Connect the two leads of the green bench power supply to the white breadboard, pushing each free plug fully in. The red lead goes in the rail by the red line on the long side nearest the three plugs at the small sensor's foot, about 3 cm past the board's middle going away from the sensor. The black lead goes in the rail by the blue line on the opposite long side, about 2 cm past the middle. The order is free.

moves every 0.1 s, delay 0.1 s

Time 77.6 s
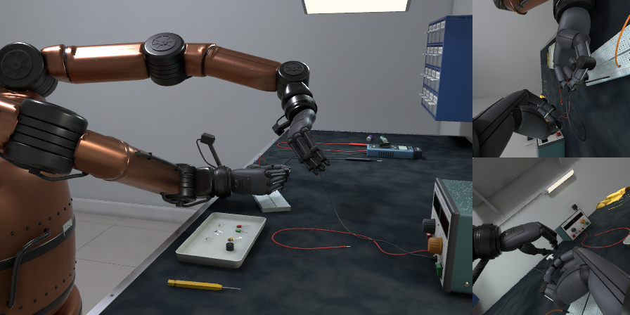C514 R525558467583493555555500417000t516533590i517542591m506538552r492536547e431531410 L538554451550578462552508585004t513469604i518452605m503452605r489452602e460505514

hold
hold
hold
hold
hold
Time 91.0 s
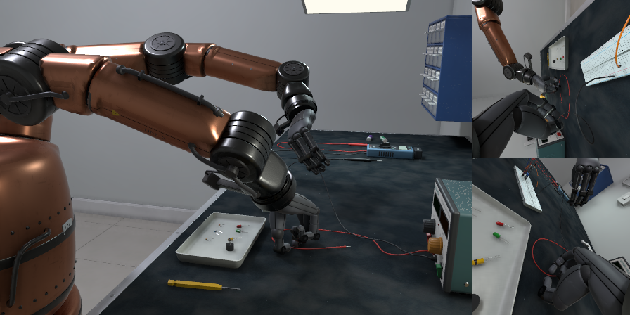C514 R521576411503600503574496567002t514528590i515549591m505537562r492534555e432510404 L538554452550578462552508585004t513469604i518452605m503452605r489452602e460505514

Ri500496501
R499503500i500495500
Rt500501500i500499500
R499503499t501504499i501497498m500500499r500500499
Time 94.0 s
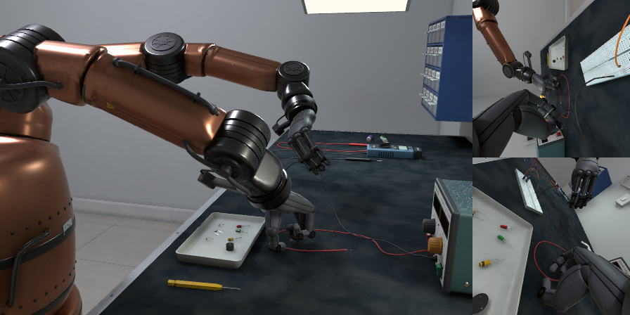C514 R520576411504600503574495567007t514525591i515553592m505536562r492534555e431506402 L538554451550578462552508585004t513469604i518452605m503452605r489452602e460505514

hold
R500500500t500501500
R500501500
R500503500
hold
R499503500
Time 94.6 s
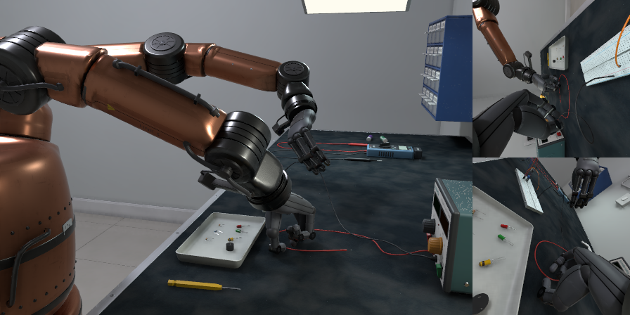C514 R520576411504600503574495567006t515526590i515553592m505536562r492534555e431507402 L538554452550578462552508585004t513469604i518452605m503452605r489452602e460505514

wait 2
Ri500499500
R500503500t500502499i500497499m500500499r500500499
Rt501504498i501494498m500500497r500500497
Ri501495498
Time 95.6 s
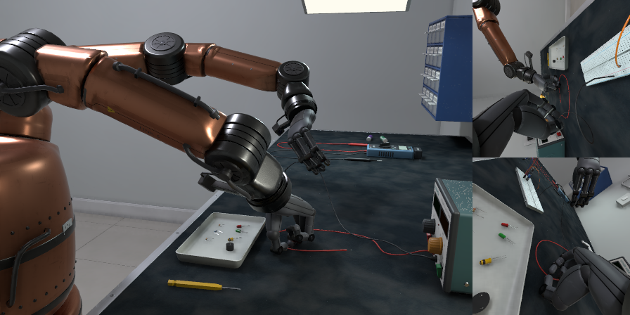C514 R520577411504600503574495567000t515530588i516548590m505536558r492534552e431507402 L538554452550578462552508585004t513469604i518452605m503452605r489452602e460505514

Rt501505498i501495498r500500498
R499503500t501506498i501495498m500500497r500501498
Rt500504499
Rt500504500i500497500m500501498r500501498
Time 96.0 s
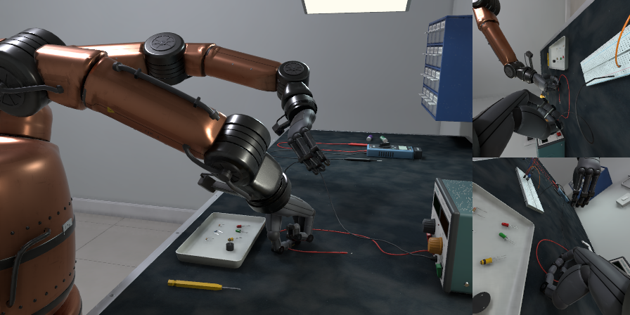C514 R520577411504600503574495567000t515533587i516545588m505536555r492534549e431507402 L538554452550578462552508585004t513469604i518452605m503452605r489452602e460505514

R500503500i500497500
Rt500504499m500501499r500501499
Rt500505499i500496500
hold
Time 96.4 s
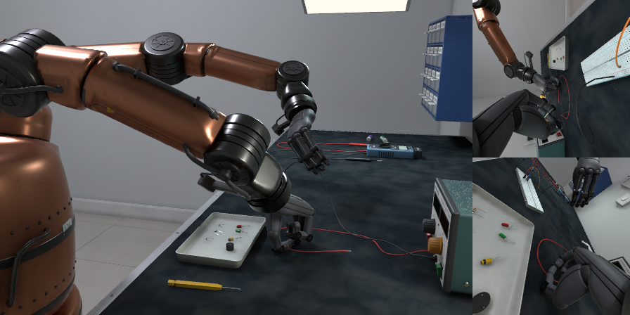C514 R520577411504600504574495567000t515534588i516544589m505537553r492535548e431507402 L538554452550578462552508585004t513469604i518452605m503452605r489452602e460505514

hold
hold
R500501502 L500491501
R501498504 L500482503500499500500
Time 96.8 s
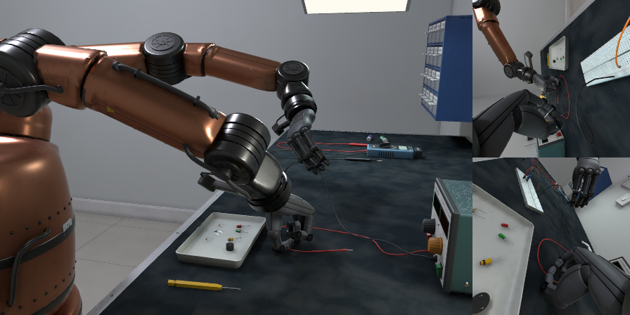C514 R520577411504600503574495567000t515533589i516543589m505538553r492536548e431507402 L538553452550578462552508585004t513469604i518452605m503452605r489452602e460504514

R502496506t501507497i501496498r499501499 L500479506499493502500
R503495508i501495498 L500481509498487504500
R503496510500501500500t501506497 L499482511498483505500
R504497511500502500500 L499484512498482505500
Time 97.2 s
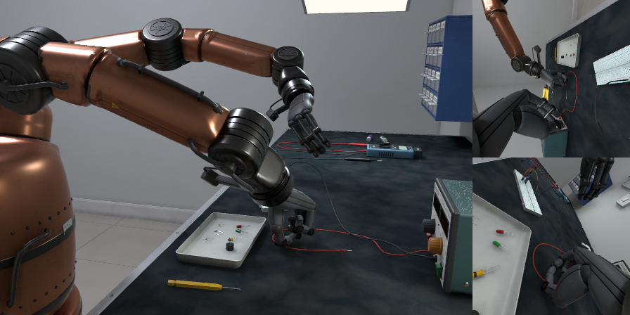C514 R521575414504600503574495567000t515535589i516543590m505538553r491536547e431506403 L538545455552579468539511591004t513469604i518452605m503452605r489452602e459497520

R504497509500502500500i501495497 L499489512498486504500
Rt501507497
R500500501
L500500499500500500500
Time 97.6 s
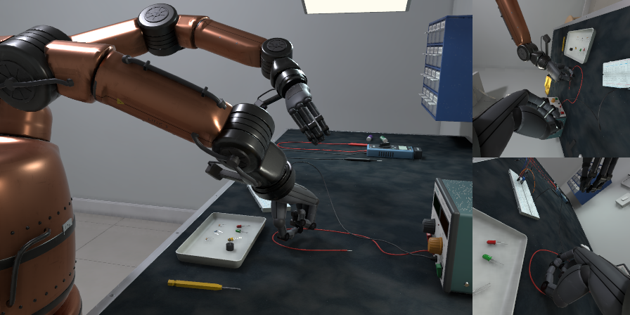C514 R522575417503600503576495565000t515535589i517543590m505538553r491537547e432506406 L538542459553581475524515596004t513469604i518452605m503452605r489452602e456489526

Rt500503498i499497499m500501498r500500499
Rt500500499i499500501m500500499r501500500
Rt500499500m500500501r500499501 L500499501500499500500
Rt500497500i499504501m500499504r500499504 L500498506499495501500
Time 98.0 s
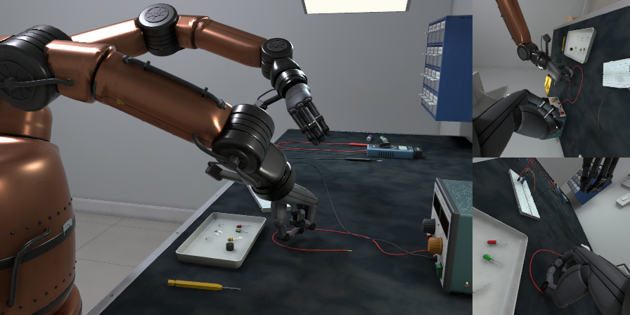C514 R522575417503600503576495565000t515534590i516544591m505538552r491537546e432506406 L538542458553581475523515596004t513469604i518452605m503452605r489452602e456489526

Rt500492501i499508500m500499507r500498506 L500496511499490503500
R499499499500499500500t500490502i499510500m500501506r500500506 L500495516498486504500
R499499498t500493500i499507500m500500504r500499505 L500496519498483505500
R498499497500499500500t500496500m500500504r500499504 L500497520498482505500
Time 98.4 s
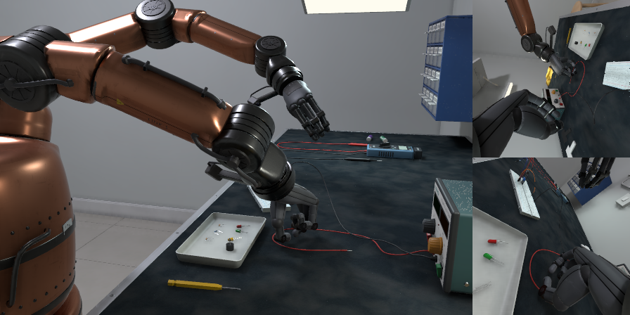C514 R522575416503600503575495566005t515527591i515552591m505537559r491535552e432506406 L538541464552583482506518598004t513469604i518452605m503452605r489452602e453484530

R498499496 L500498519497482505500
R498499495 L500500519497482505500
R499500496500499500500 L500503518498482505500
R499500496m500500501 L499505517498482505500
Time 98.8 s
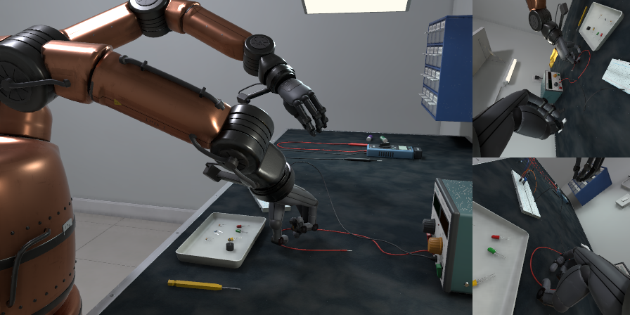C514 R521574415503600503574495567008t515524590i515554592m505537562r491534556e432506404 L538541473549587493478521595004t513469604i518452605m503452605r489452602e449477533

R498500495 L499508516498482505500
R498499495500499500500 L499511515498482505500
R499500496 L499514513498482505500
R499501496500499500500 L499519511498482505500
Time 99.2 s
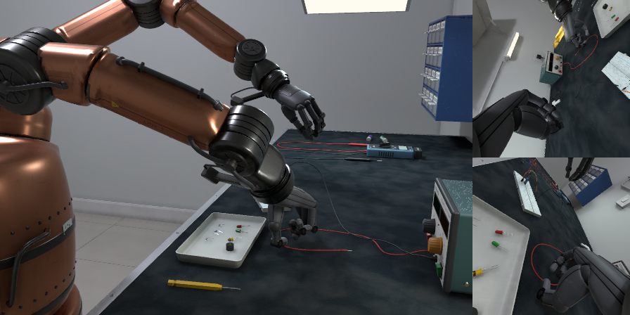C514 R521574413503600504573495568008t515524590i515554592m505537562r491534556e431507403 L538545480543590503451521585004t513469604i518452605m503452605r489452602e447472532

R499502497 L499522509498484504500
R499502498 L498524506499491502500
R499501499499499500500 L498523505
R499500499 L499519503500499500500
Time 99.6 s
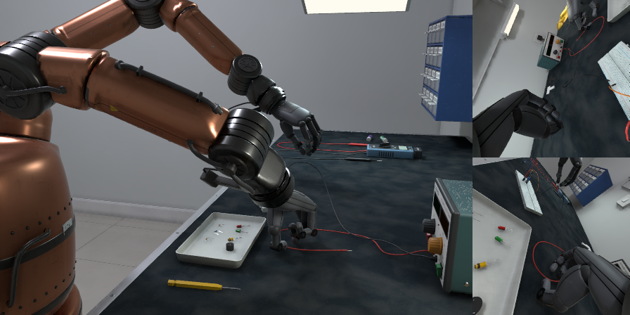C514 R521575412503600504573495568008t515524591i515554592m505537562r491534556e431508403 L537555484537592508435520574004t513469604i518452605m503452605r489452602e448473529

L499513500
R500500499 L499506500
R500500500
hold
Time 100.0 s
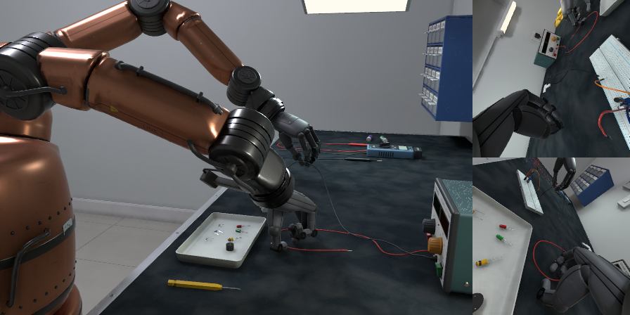C514 R521576411503600503572496569008t515524591i515554592m505537562r491534556e431508403 L537560484537592508435520573004t513469604i518452605m503452605r489452602e450477531

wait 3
R500500500
R500502500
R499503500
hold
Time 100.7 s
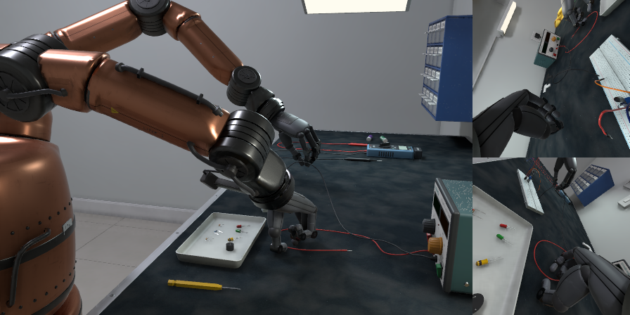C514 R521576411503600503572496569008t515524590i515554592m505537562r491534556e431509403 L537560484537592508435520573004t513469604i518452605m503452605r489452602e450477531

R500502500
hold
hold
Rt500500501
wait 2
Rt500505501i500496501
R499503500
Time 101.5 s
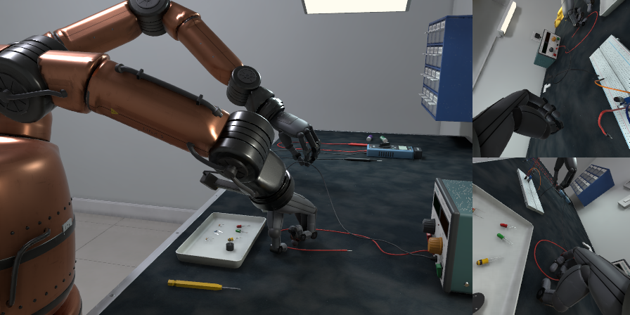C514 R521576411503600503572496569008t515525590i515554591m505537562r491534556e432509403 L537560484537592508435520573004t513469604i518452605m503452605r489452602e450477531

Rt500504500i501495500
Ri501495500
Rt500501500i501495500
Rt500502500i500495500
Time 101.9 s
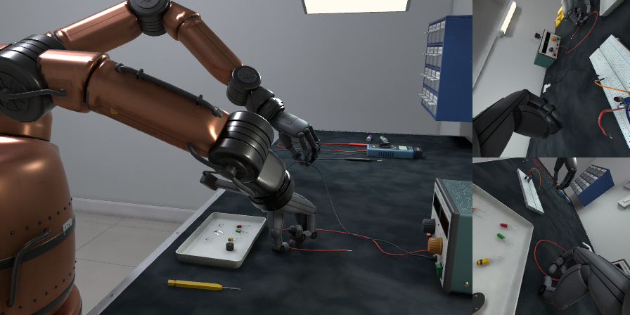C514 R521576411504600503572495569001t515529590i516548591m505537563r491534556e431509403 L537560484537592508435520573004t513469604i518452605m503452605r489452602e450477531

Rt500502500i500496500
R500503500t500503500i500496500
Rt500503500
Rt500503501
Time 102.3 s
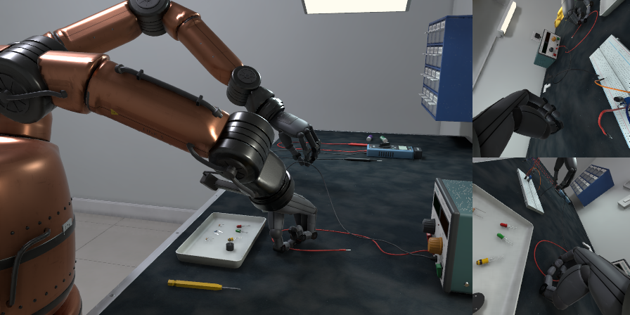C514 R521576411504600503572495569000t515532590i516543591m505537563r491534556e432509403 L537560484537592508435520573004t513469604i518452605m503452605r489452602e450477531

R499503500t500504501
Rt500499500
Rt501504497i501495497m500500498r500500499
Rt501508495i502491494m500500497r500500497
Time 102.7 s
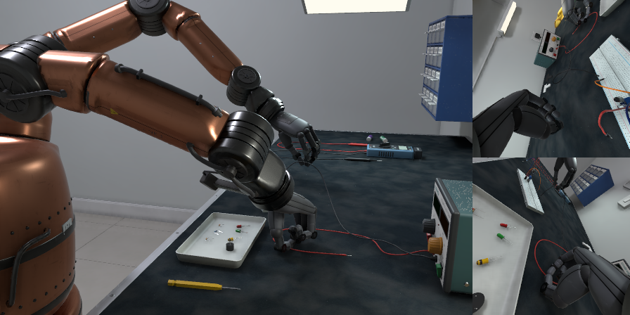C514 R521576411504600503572495569000t514532590i516543591m505537562r491534556e431509403 L537560484537592508435520573004t513469604i518452605m503452605r489452602e450477531

Rt501511494i502489493
Ri502490494m500500497
Rm500500497r500500498
Rr500500498
